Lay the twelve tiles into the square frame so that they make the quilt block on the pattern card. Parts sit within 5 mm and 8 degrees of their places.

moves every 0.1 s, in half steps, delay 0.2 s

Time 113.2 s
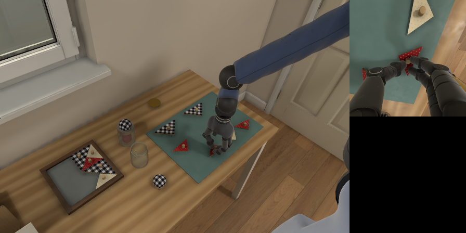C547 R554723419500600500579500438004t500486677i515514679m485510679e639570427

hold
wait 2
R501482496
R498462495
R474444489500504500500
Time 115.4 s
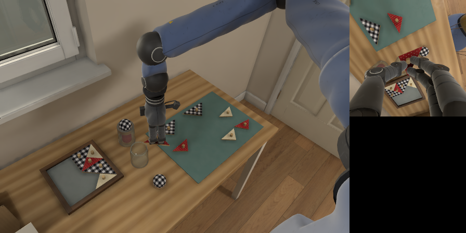C547 R487684400500600500518500402001t500487677i515515678m485508677e579563440

R396504464500534500500e393502487
R398524465499534502500e396516482
R404542465499534502500e400530476
R412556468501532503500e406542472
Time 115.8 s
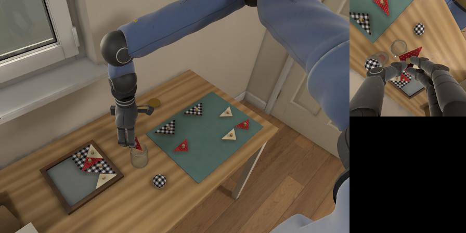C547 R468681394500600500495500400001t500487677i515514678m485508677e555562438

R415566471501530503500e411548470
R421574471501528503500e420550468
R429578474501526503500e425558466
R436576478501524503500e437552468
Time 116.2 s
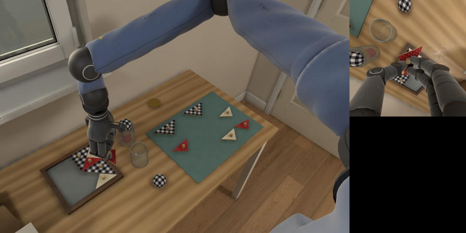C547 R445693388501600500469500405001t500487677i515514678m485508677e534568433

R444578479501520503500
R465564486
R484546492501504503500
R498524499
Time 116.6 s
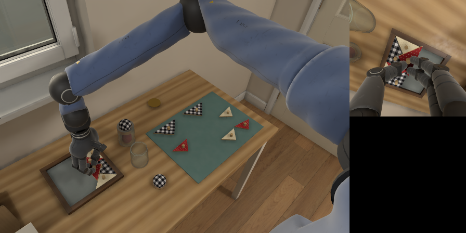C547 R430709383501600500453500412001t500487677i515514678m485508677e518579425

R501506498
hold
hold
hold
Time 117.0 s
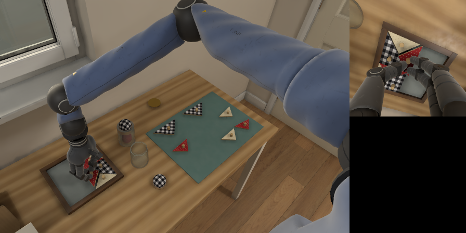C547 R428716383500600500451500413001t500487677i515515678m485508677e516583424

hold
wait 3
R503496497
hold
hold
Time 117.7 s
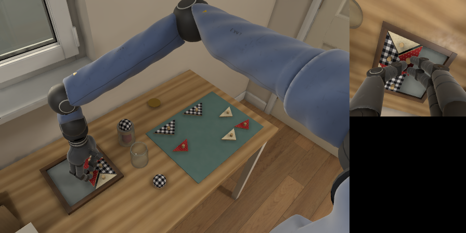C547 R428716383500600500451500413001t500487677i515515678m485508677e516584424

hold
R500504500
R502512501
R502516501
R501514498
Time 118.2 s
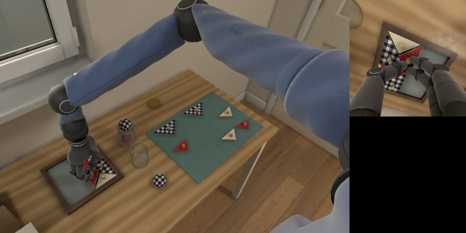C547 R428717383500600500451500413001t500487677i515515678m485508677e516584424

R501512498
R501510498
R503506499
R503502497
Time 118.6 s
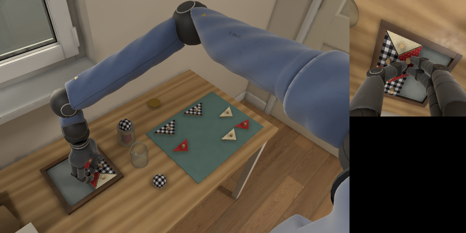C547 R428721383500600500451500413001t500487677i515515678m485508677e516586423

R503502497
R503504497
hold
hold
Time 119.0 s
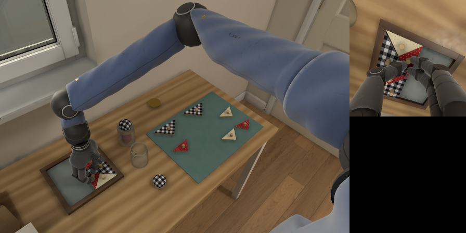C547 R428722383500600500451500413001t500487677i515515678m485508677e516587423

R501500498t500503499i500496499
Rt500501500i500498500
Rt500499500i500501500m500501500
Rt500498500i500502500m500503500
Rt500496500i500504500m500504500
Rt500495500i500505500m500505500
Rm500503500
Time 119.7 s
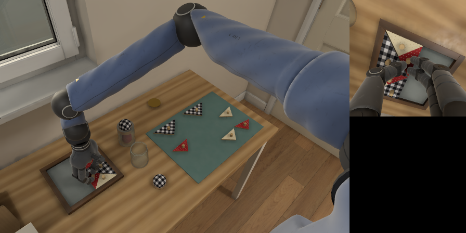C547 R428722383500600500451500413003t500487676i515515678m485509677e516587423

Rt500496500i500504500
Rt500496501
Ri500503501
hold
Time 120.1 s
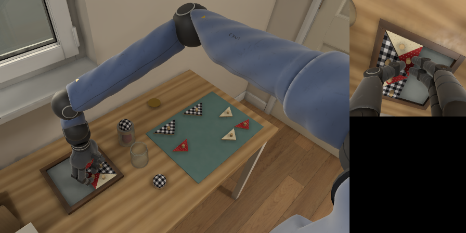C547 R428722383500600500451500413011t500482676i515520678m485513677e516587423

hold
R503476499
R506452502t500495501i500504501m500504501e509472510
R516422514500494500500t500497500i500499500m500505501e526450522
R531406526500488500500t500499500
R541398535500482500500m500503501
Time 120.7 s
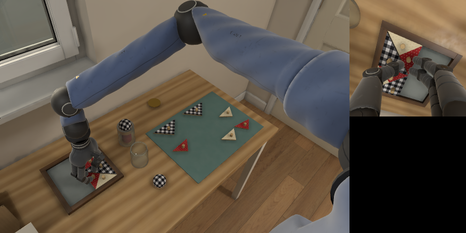C547 R429718383499600500451500413016t500479677i515522679m485514677e517585424

R546396539501478498500t500501500
R547400541501476498500e562440528
R550404545499474497500e567442527
R560420554499472497500e577454528
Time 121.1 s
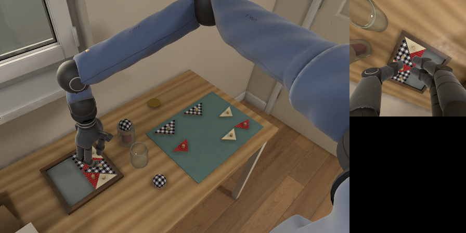C547 R437698390499600500462500408018t500478677i515520679m485519678e529572431

R575444564501470498500e592472527
R581460572501470498500e598474527
R588480577501468498500e600486522
R586488576501468498500e601492520
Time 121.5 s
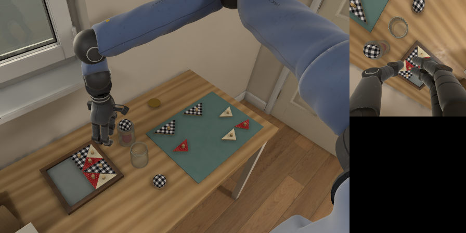C547 R449682401499600500481500402018t500479677i515520679m485519678e546562436

R586494576501470498500e599500513
R585496578501470498500e600498511
R589502575501468498500e597508506
R586506576500468500500e594502503
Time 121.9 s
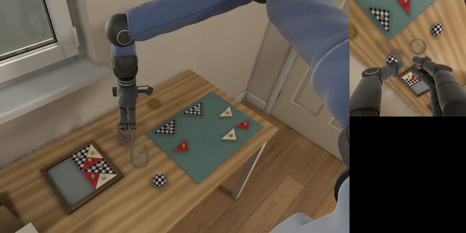C547 R468679417499600500504500400018t500479677i515520679m485519678e568559440

R585524573500470500500
R577540566502472501500
R570562560503472499500
R554584546503474499500
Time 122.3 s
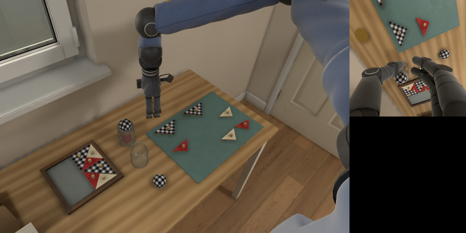C547 R486682433499600499527499404018t500479677i515520679m485519678e588560440

R540598533502476501500e509528499
R529602520502480501500e494528500
R524598517502482501500e483532501
R516578510e487528500
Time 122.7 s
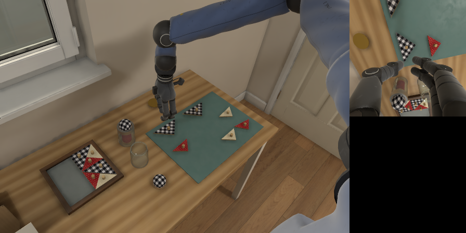C547 R498699444500600499545499411018t500479677i515520679m485519678e595566439

R509552503501496503500
R503524497
hold
hold
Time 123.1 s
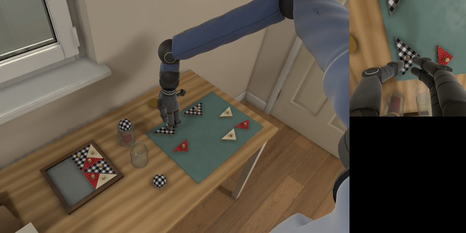C547 R502716447501600500552499415018t500479677i515520679m485519678e592571439

R501498498500500500500
R501498498
R499500497
R498510495
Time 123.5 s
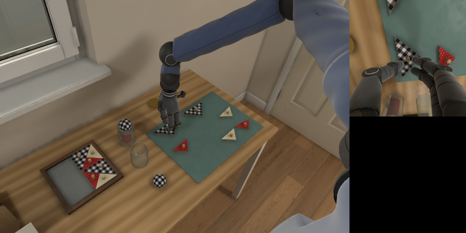C547 R502718447500600500552500415018t500479677i515520679m485519678e592571439

R498520495t500505500i500495500m500496500
R499524496i500494500m500495500
R499520497t500506500i500494500m500495500
R501512498t500506500i500494500m500495500
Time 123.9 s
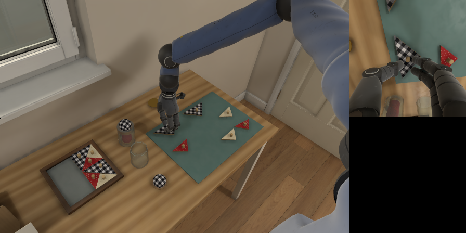C547 R502720446500600500552500415016t500480677i515519679m485518678e590572439

Rt500505500i500494499m500495500
Rt500501500i500499499m500495500
Rt500500499m500495500
Rt500504498i500495498m500499499
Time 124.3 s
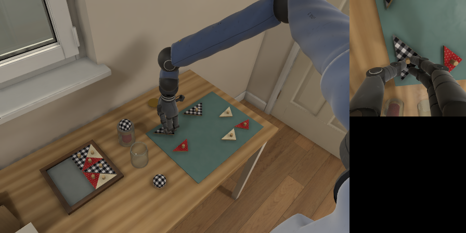C547 R501723446500600500552500415004t500486677i515514679m485512678e589573439

Rt500505498i500494498m500499498
Ri500494499m500500499
hold
hold
R501482496
